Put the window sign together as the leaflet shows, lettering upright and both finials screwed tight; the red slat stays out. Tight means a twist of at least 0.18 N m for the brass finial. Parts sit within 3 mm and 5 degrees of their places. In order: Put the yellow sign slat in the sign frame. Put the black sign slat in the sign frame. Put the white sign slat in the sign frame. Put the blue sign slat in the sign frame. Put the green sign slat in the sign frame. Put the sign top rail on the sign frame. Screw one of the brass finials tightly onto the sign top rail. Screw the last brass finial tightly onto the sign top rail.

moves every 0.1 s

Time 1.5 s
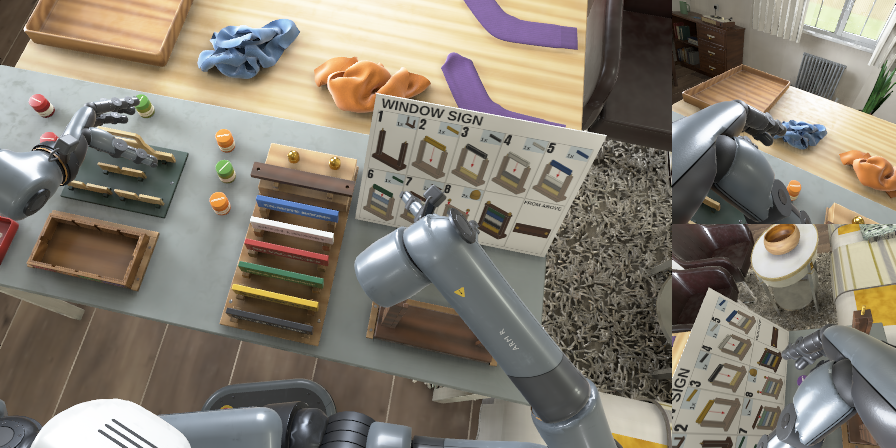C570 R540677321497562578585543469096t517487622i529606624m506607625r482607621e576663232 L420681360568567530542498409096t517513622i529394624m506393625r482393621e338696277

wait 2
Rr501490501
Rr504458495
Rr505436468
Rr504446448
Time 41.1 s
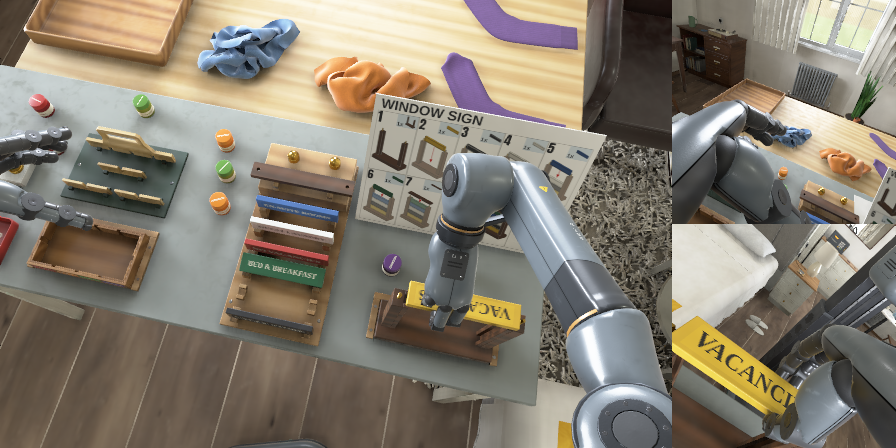C570 R544694293498600495479495402034t517521623i526572625m506572625r486543557e565619243 L424632315568567530542498409096t517513622i529394623m506393625r482393621e342648231

R500516500
R500510499500500500500
R500504500
hold
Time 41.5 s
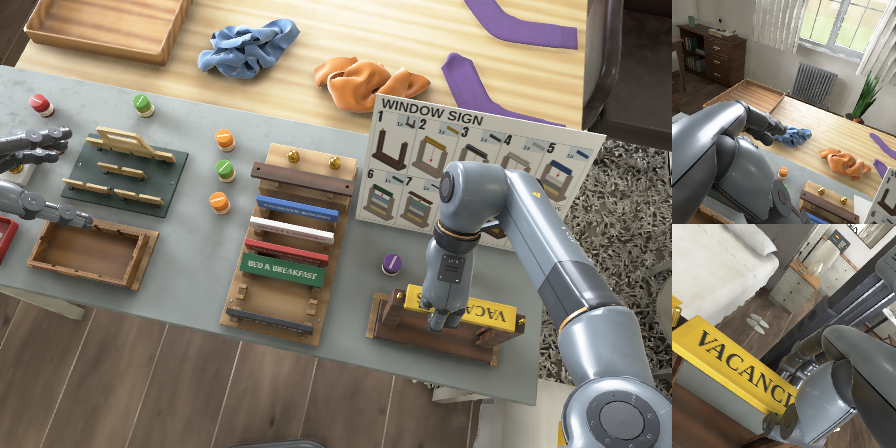C570 R544700293497600495479494402034t517521623i526572625m506572625r486543557e564621244 L424632315568567530542498409096t517513622i529394623m506393625r482393621e342648231

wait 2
R500501500t502510498i500494499m500495499
Rt500499500i500499500m500499500
Ri500501500m500501500
Rt500499500i500502500m500502500
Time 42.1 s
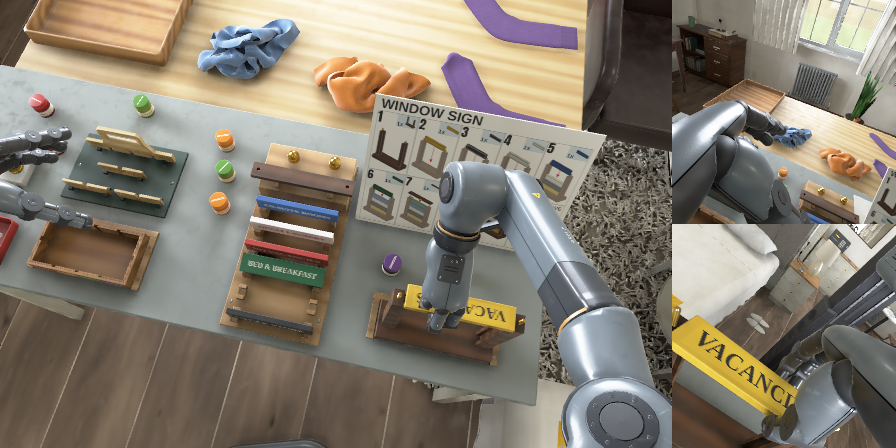C570 R544700293497600495479495402037t517519623i526573625m506573625r486543557e564621244 L424632315568567530542498409096t517513622i529394623m506393625r482393621e342648231

Rt500499500i500502500m500503500
R500500500t500498500i500503500m500503500
Rt500495500i500505500m500505500r500499504
Rr500499505
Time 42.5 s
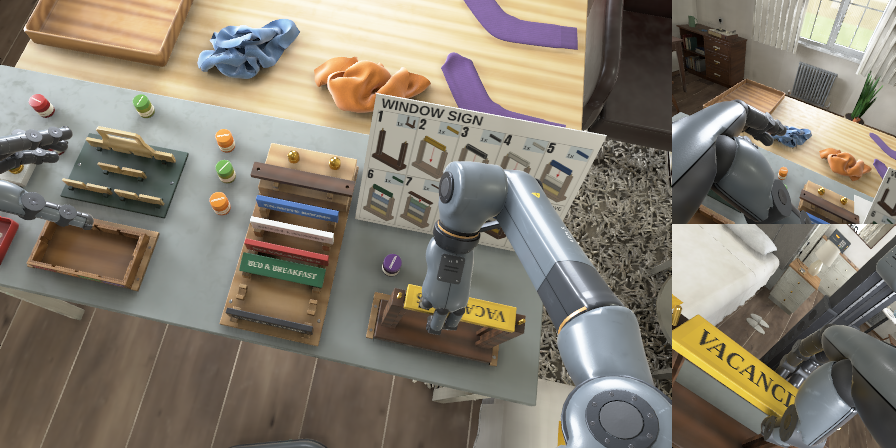C570 R544701293497600495479494402043t517517623i526577625m506577625r486543557e564621244 L424632315568567530542498409096t517513622i529394623m506393625r482393621e342648231

Rr500499505
Rm500500499r500499505
R500497500r500499505
R500491500i500499500r500499504
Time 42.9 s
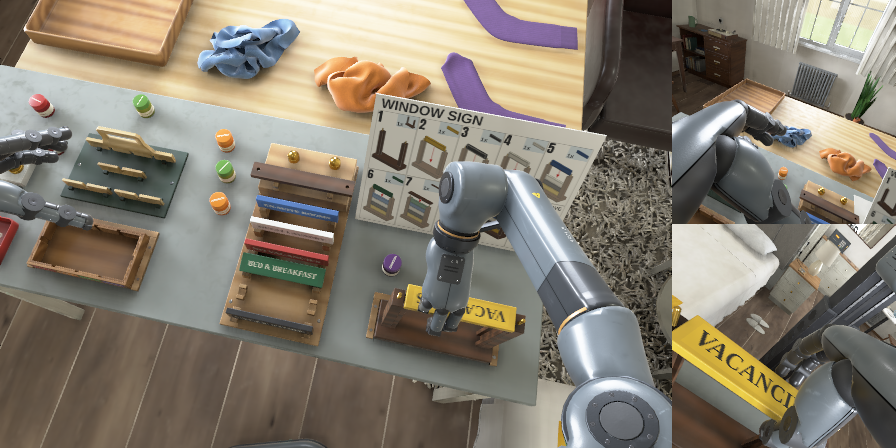C570 R544700293497600495479494402048t517514623i527580625m506579625r487541563e564621244 L424632315568567530542498409096t517513622i529394623m506393625r482393621e342648231

R500486498502500500500
R500485495506500499500
R500488492511500498500
R501493491515501497500
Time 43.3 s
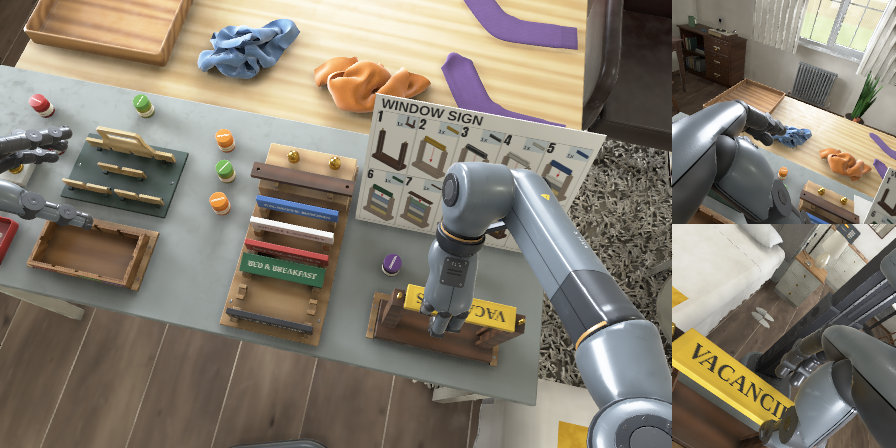C570 R544695292499600504479504402048t517514623i526579625m506579624r487541566e568616238 L424632315568567530542498409096t517513622i529394623m506393625r482393621e342648231

R501497490517501497500
R501499490517500497500
R501500490517500496500
R500500490518501496500
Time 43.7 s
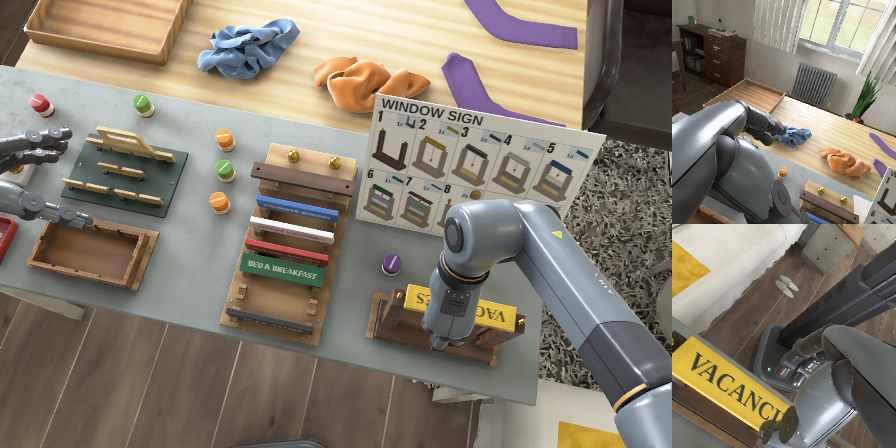C570 R545694289504596526479526406048t517514623i526579625m506579624r487541566e574611225 L424632315568567530542498409096t517513622i529394623m506393625r482393621e342648231

R500501490518501497500
R501502490518500497500
R502502491518500497500
R502503492517500497500
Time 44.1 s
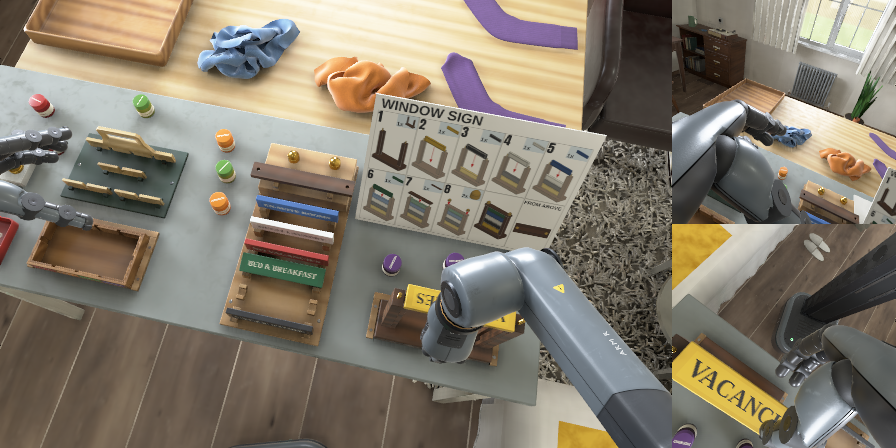C570 R545694286510585551480552417048t517514623i526579625m506579624r487541566e577608210 L424632315568567530542498409096t517513622i529394623m506393625r482393621e342648231

R501504493517501496500
R501505493518501496500
R502505494518500497500
R502506494517500497500
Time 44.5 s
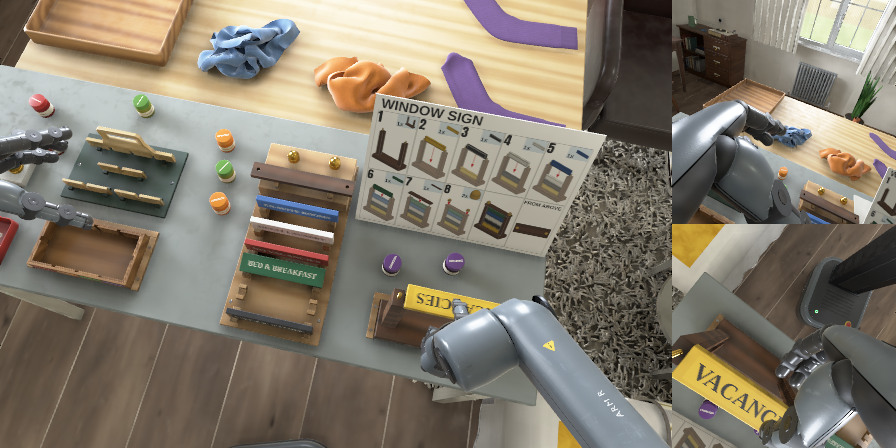C570 R546696283515565574483576437048t517514623i526579625m506579624r487541566e577605199 L424632315568567530542498409096t517513622i529394623m506393625r482393621e342648231

R502507494517500496500
R502508495518500496500e499500485
R502508496518500497500
R503509497518501497500
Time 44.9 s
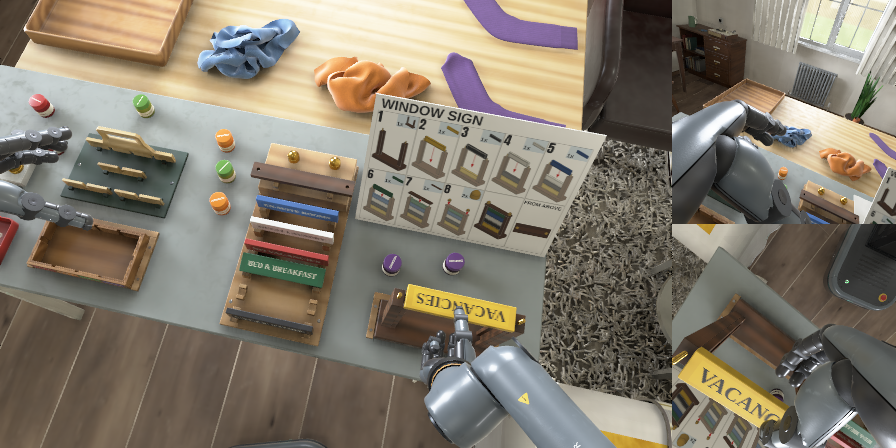C570 R548698282519542589488590459048t517514623i526579625m506579624r487541566e576605192 L424632315568567530542498409096t517513622i529394623m506393625r482393621e342648231

R503510496516501496500
R502508498515500497500
R502506499512500498500
R501504499508500498500
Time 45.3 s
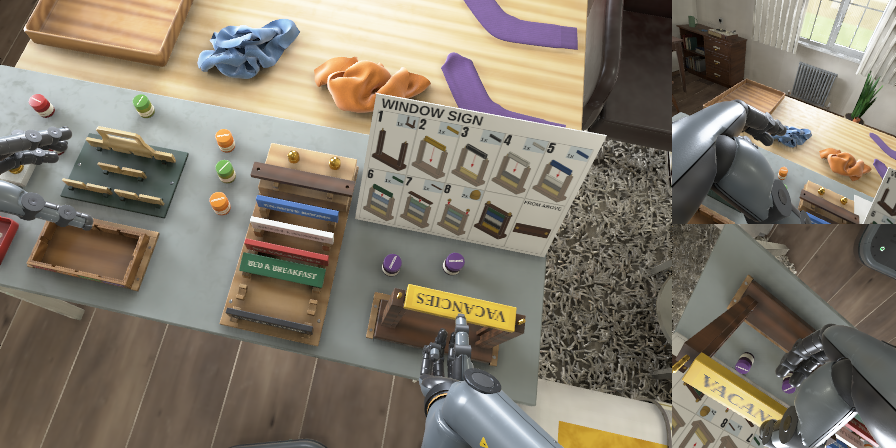C570 R549701281521521596491598480048t517514623i526579625m506579624r487541566e577606193 L424632315568567530542498409096t517513622i529394623m506393625r482393621e342648231

R500502499505501498500
hold
hold
hold
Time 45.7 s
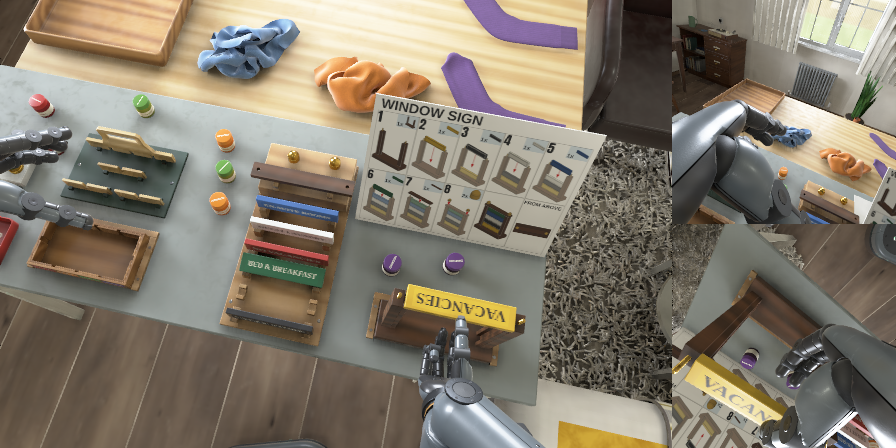C570 R549702281522516596493599485048t517514623i526579625m506579624r487541566e577606195 L424632315568567530542498409096t517513622i529394623m506393625r482393621e342648231

R502500504t500503500i500497499m500498500
R503501508501500500500t500509500i499494499m500492500
R504501511t500510501m500490501
R504501512501501499500t500504500i500496500m500496500
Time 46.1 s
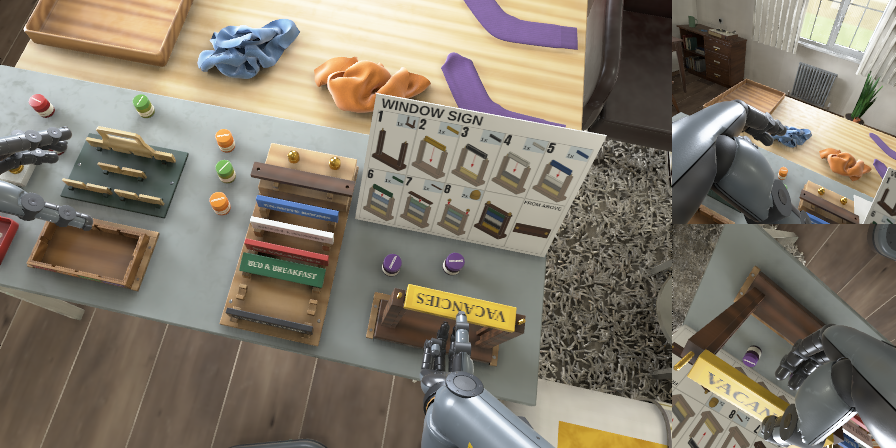C570 R550702284522516596493599486036t517521623i526574624m506573624r487541566e577607197 L424632315568567530542498409096t517513622i529394623m506393625r482393621e342648231

R504501511t500503500i500496500m500496500
R504501509501500499500t500502500
R502500505t500499500i500499500m500500501
Rt500505499i500499500m500498499
